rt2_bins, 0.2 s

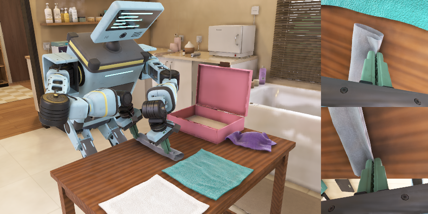R 341 -50 763, 1 32 -95, -6 -95 -32, 2. L 553 -57 762, 2 32 -95, -5 -94 -32, 2. Base. Camera 1265 -785 1287, -68 66 -31, 70 71 -3

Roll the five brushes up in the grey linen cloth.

0 128 127 127 125 128 129 255 128 126 127 125 129 128 255 128 128 128
